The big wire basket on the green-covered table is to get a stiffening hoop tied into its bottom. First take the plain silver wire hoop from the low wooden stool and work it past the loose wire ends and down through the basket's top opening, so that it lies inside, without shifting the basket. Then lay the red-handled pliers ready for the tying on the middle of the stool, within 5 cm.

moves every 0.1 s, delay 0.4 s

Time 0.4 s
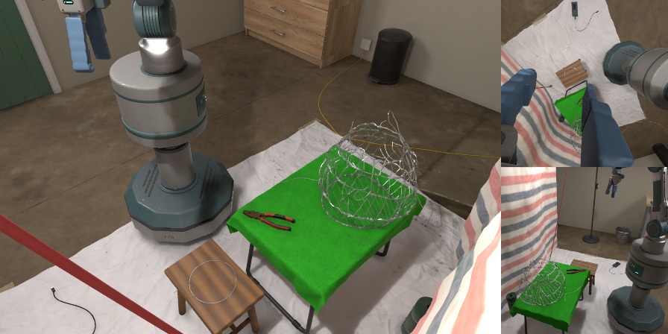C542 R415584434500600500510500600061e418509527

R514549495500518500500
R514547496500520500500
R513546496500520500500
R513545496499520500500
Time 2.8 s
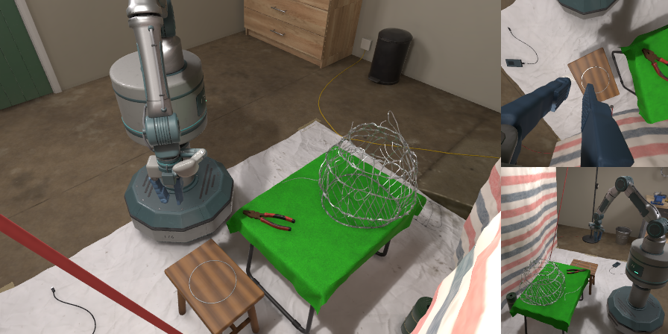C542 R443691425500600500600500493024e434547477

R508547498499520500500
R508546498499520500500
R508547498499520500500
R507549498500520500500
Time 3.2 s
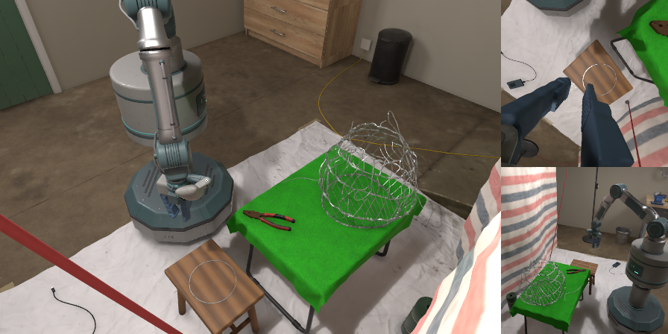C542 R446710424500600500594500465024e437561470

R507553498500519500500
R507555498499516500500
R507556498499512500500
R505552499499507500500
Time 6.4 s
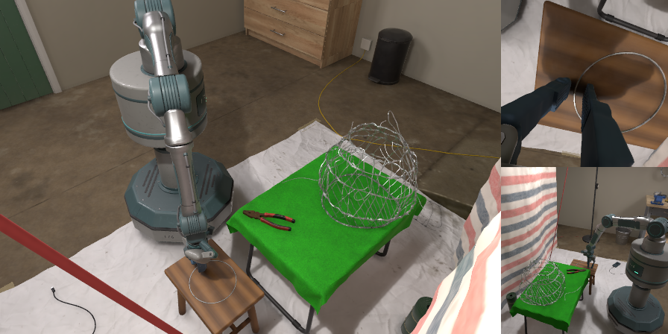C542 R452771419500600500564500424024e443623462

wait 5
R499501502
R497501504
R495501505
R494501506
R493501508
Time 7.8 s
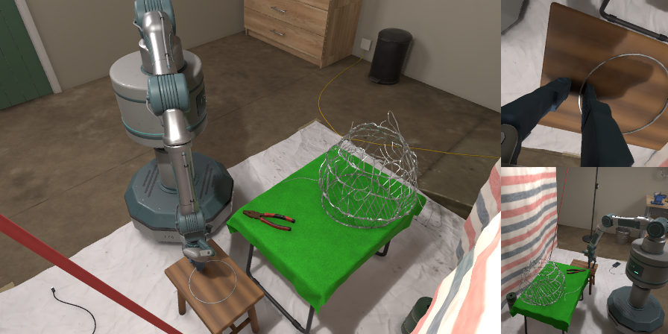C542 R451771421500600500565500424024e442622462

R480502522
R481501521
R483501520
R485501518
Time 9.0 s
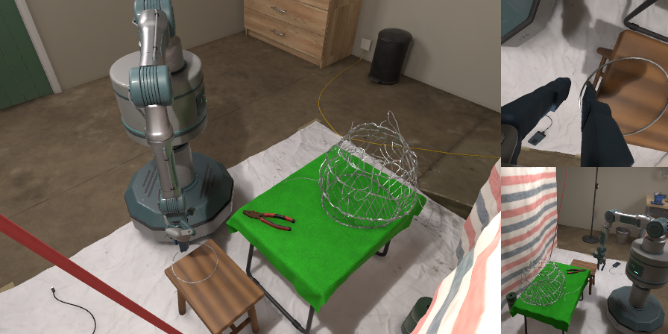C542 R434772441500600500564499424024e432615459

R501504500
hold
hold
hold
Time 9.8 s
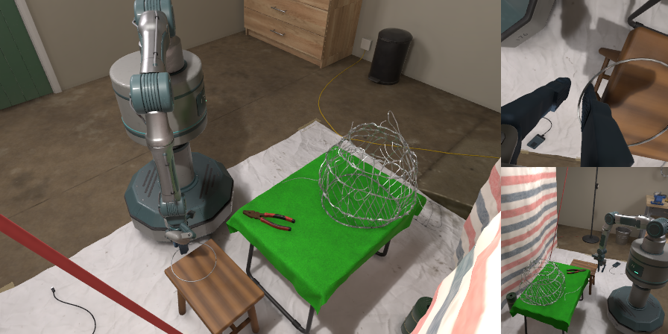C542 R433777442500600500564500424024e432620459

hold
hold
hold
hold
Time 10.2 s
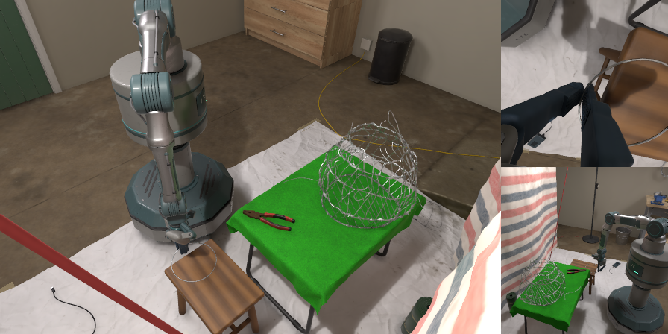C542 R433777442500600500565500424004e432620459

R501495499
R502488498
R504482495
R506479492
R508476491
R509474490
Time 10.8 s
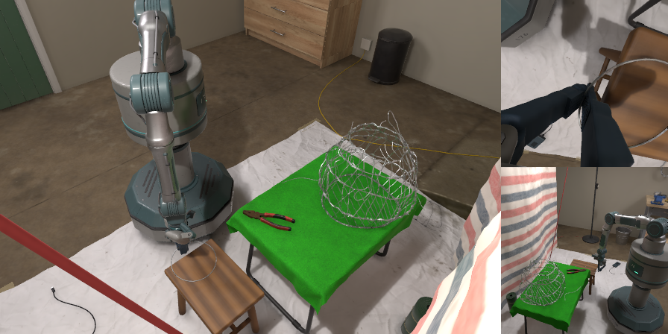C542 R433776442500600500564500424000e432619459

R509472490
R509469490
R509466491
R510464493
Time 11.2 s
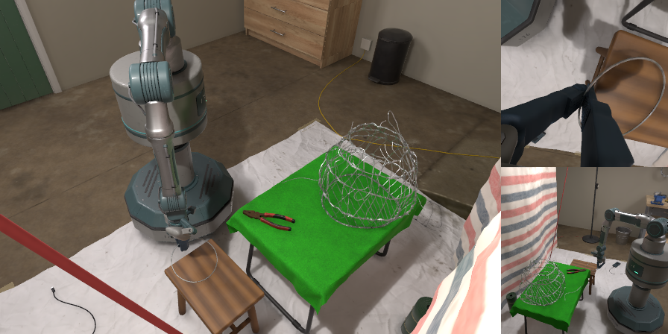C542 R435767439500600499565499424000e434611459

R512462496
R515459499
R520455501500499500500
R525453503500498500500
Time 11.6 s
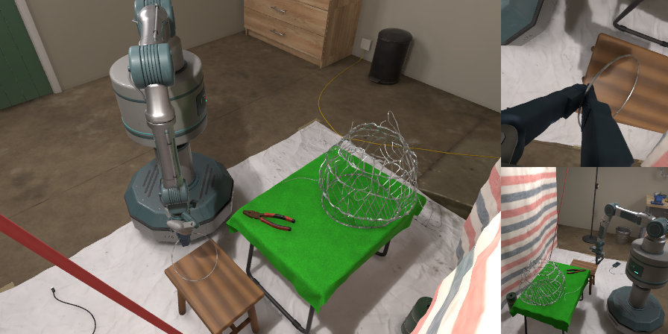C542 R439754436500600499564499424000e436599459

R528452506500497499500
R530452508499496498500
R532453510499495498500
R534454510499495498500
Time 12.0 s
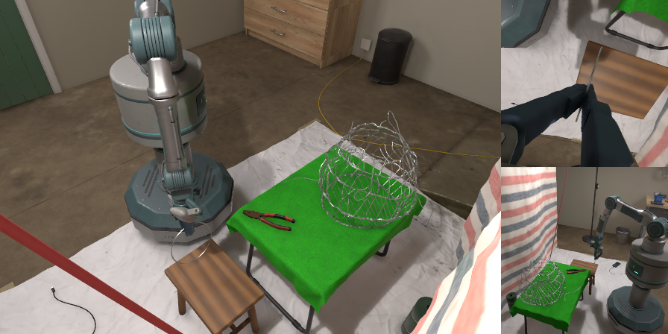C542 R445737435500600499565499424000e440583462

R536455511499494497500
R537456512498494497500
R538457513498494497500
R539458514498494497500
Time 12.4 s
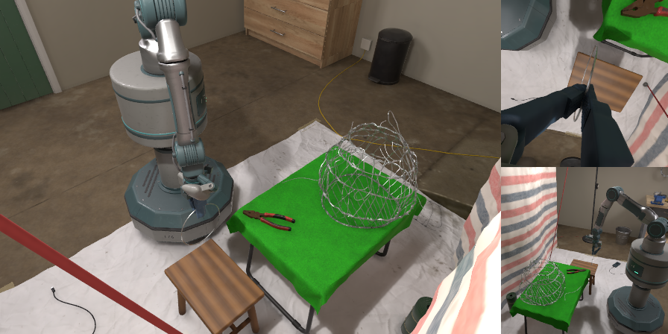C542 R457716438502600497569496427000e447564471

R539458514499494497500
R540459515499494497500
R541460515499494497500
R542462516499494497500
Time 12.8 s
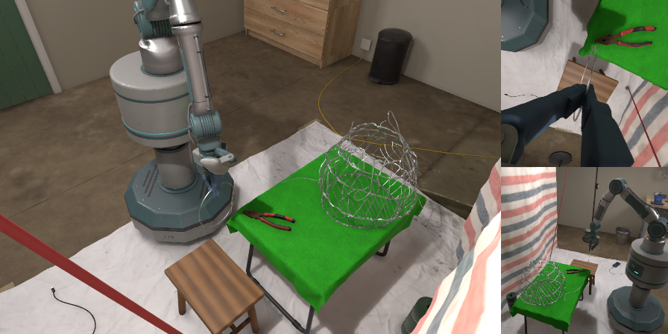C542 R471698443506600494574491433000e453548482

R542463517499494497500
R543463517499494496500
R544464517499494496500
R545465518499494497500
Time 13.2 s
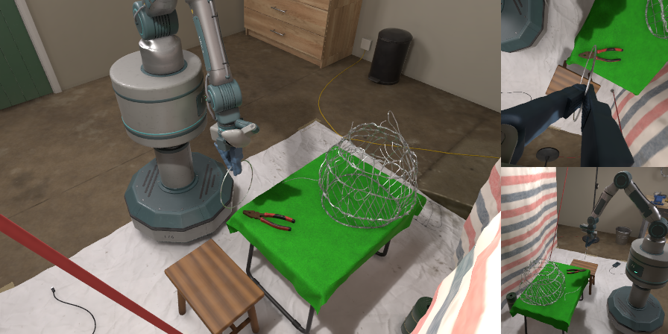C542 R488680448510599491579487440000e457536496

R546467519499494497500
R546467519499494496500
R546468519499494496500
R547469520499494496500
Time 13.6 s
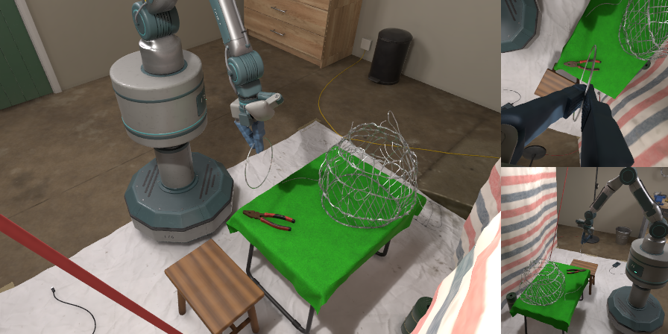C542 R502666455515598490583483446000e459528508

R548471521499493496500
R548472521499494496500
R549474522499494496500
R550476523499494496500
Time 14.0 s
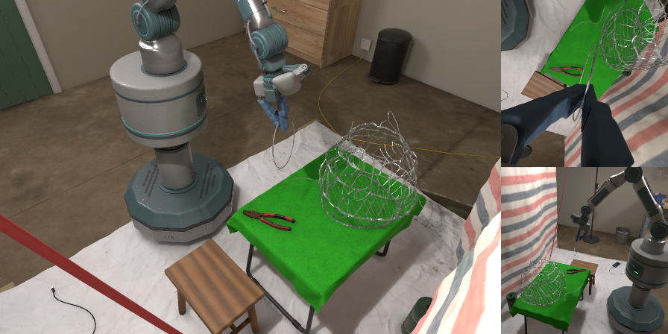C542 R523650463520597489586477455000e462523518

R551478523499493496500
R551479523500494496500
R552482523500494496500
R552485523499495496500
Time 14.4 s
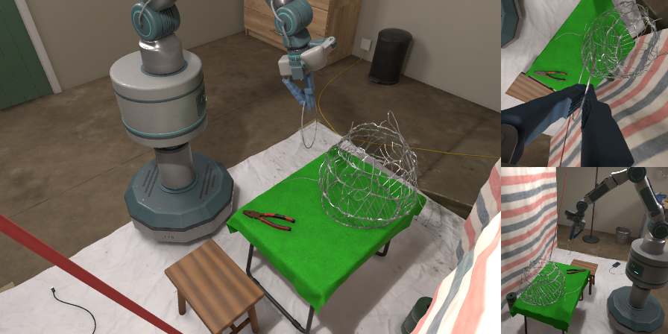C542 R543638472525596489589472463000e465522525

R550491522499496497500
R546495520500497498500
R541502515500497498500
R535506511
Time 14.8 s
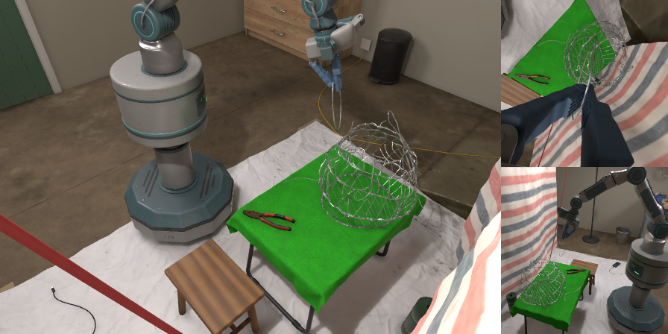C542 R561629480530595490590468470000e472524529

R528512506
R521514501
R514515497
R508511496
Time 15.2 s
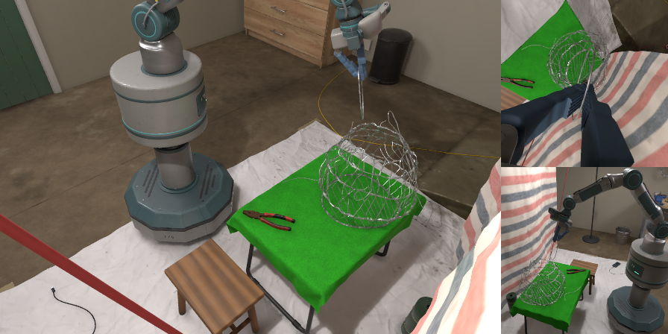C542 R582625489533594491591465476000e481531531

R503508497
hold
R500502498
hold
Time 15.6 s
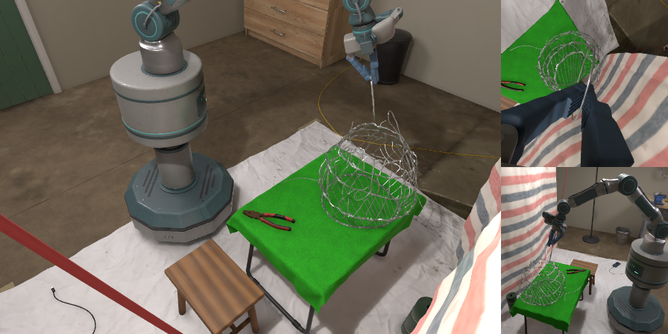C542 R591630490534594491591465476000e488538530

hold
hold
R499507497
R499514494
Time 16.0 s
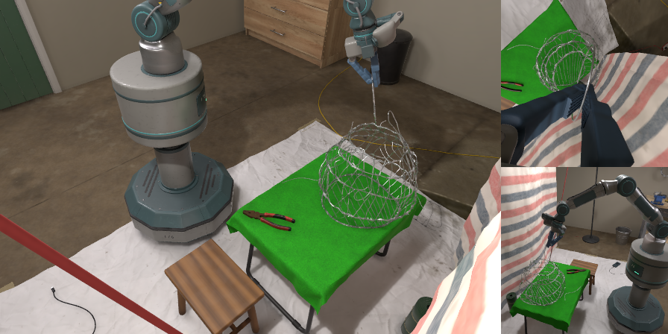C542 R592631489535593491590464476000e489539530

R498521490
R499526489
R501531488
R504535488
R506539489
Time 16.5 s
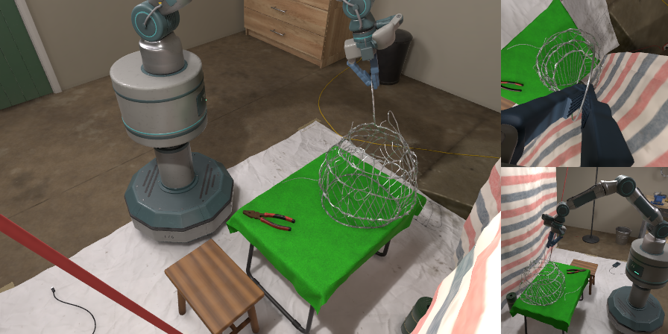C542 R592634488534593491590464476000e489539529

R508539490
R511539492
R513539492500501499500
R514539493
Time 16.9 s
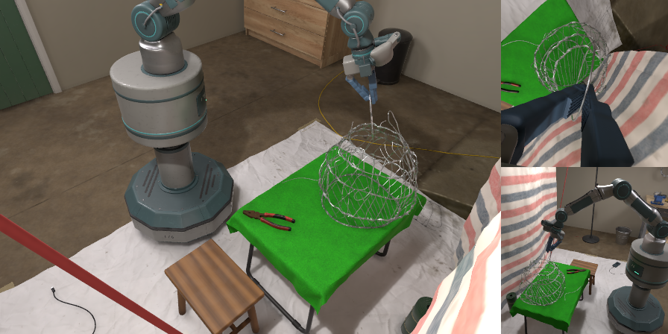C542 R592645484534594491590465476000e493545525

R513537494500503499500
R511529495501507499500
R508521497502511499500
R506514497503513499500
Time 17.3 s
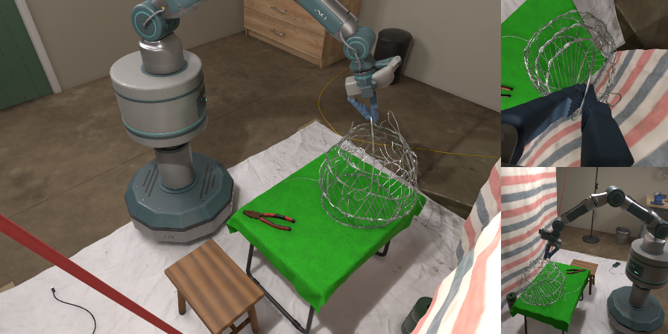C542 R596660480534594491590465476000e499556522

R504512498502513499500
R504510497502513499500
R503509498502514499500
R502509497503514499500
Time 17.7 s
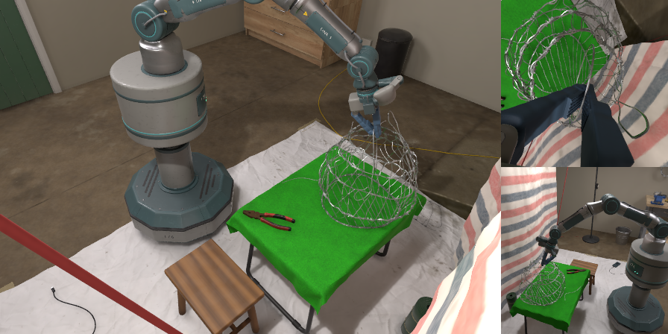C542 R600672478534593489587464467000e504567520

R503508498502513498500
R503508497502513498500
R503509498502514498500
R502509498502514498500
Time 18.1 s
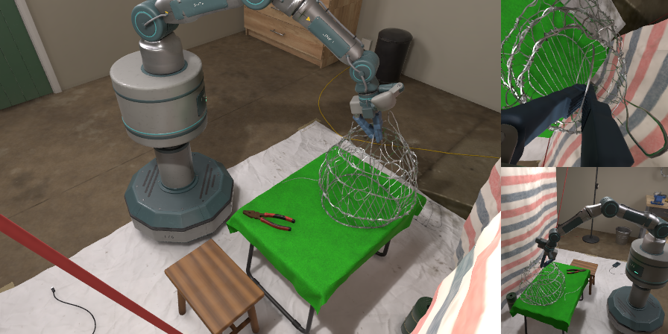C542 R602675478533593486581464453000e506571521

R502508498502513498500
R503507498502513498500
R503507498502514498500
R503508498501514498500
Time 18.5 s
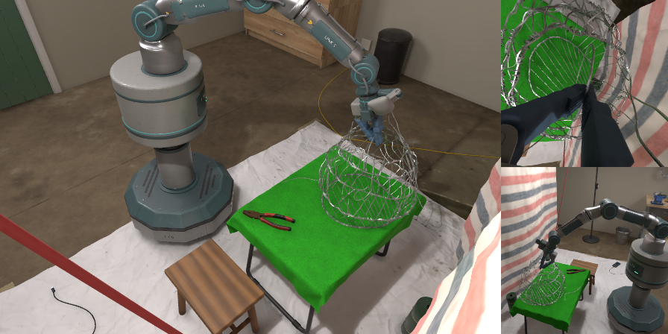C542 R603679477533593483567464435000e507574521

R502508497501513498500
R502508497501513498500
R502508497501514498500
R502509498501514498500
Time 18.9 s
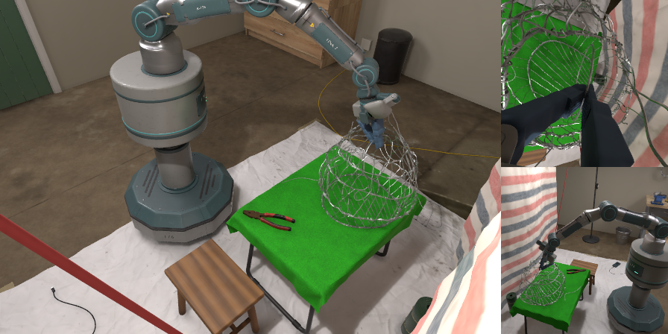C542 R604681476532593480554465424000e508576522

R502510497501513497500
R503509497501513497500
R503512497501514497500
R504515496501514498500
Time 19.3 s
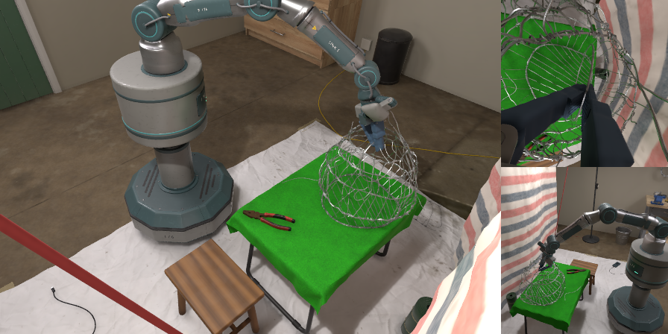C542 R605684475530592474535465413000e510580523

R505519494500512498500
R505525492500507498500
R506529491
R505527490
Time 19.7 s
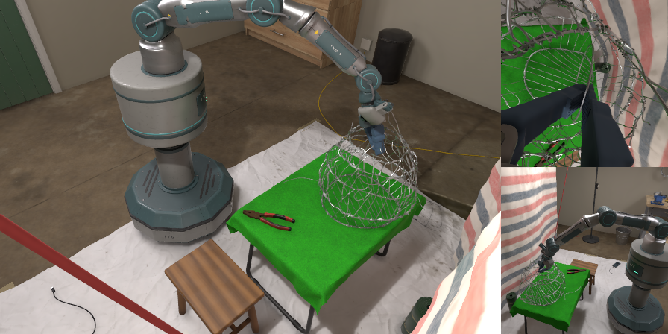C542 R606687475528591471519465408000e511584524

R503523491
R502517493
R501513495
R501507497
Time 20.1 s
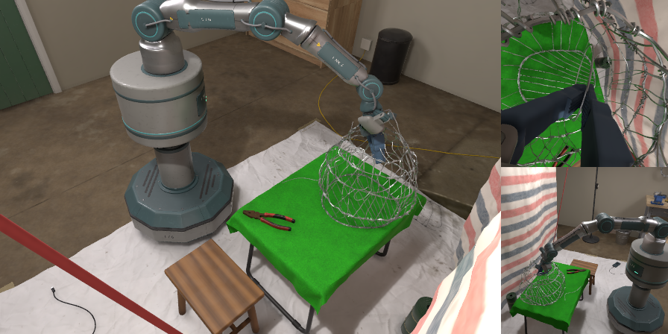C542 R608697472526591467505465406000e513596523

hold
hold
hold
R500501499500500500540
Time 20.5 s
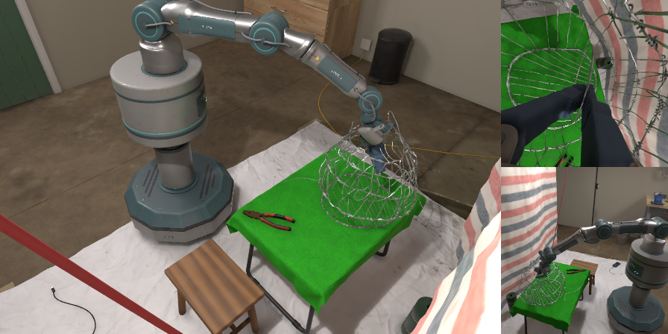C542 R609704469526591467505465407000e513605522

R500501499500500500540
R500501499500500500540
R500501500500500500540
R500501500500500500524
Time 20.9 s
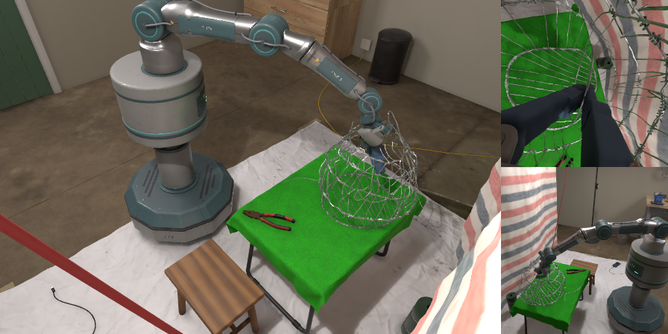C542 R609704469527591467505465407000e513606522

hold
hold
hold
hold
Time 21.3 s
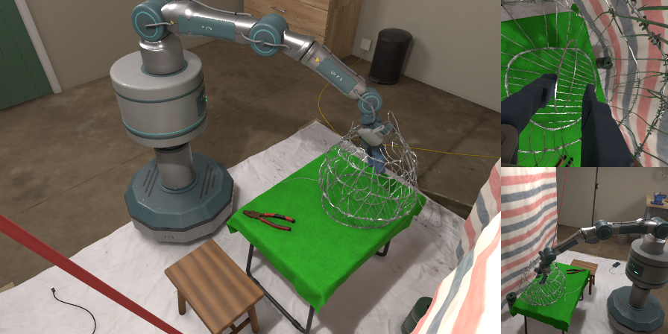C542 R609704469527591467505465407042e513606522

hold
hold
R498495499
R497488500
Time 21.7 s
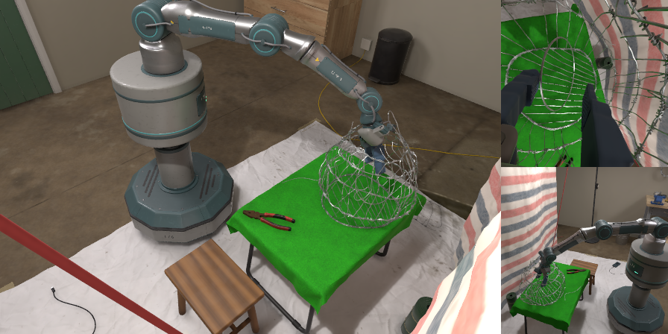C542 R609704469527591467505465407070e513606522

R495479500499500500500
R492476502499500500500
R491469502499500499500
R490465501
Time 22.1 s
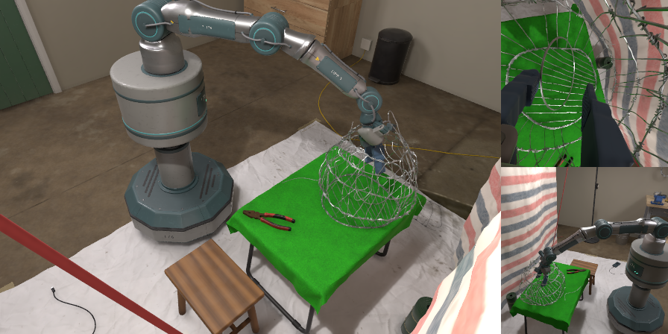C542 R609704469527591467506465407070e513605522

R489463501499500500500
R488463500
R488463501500500500500
R487463500
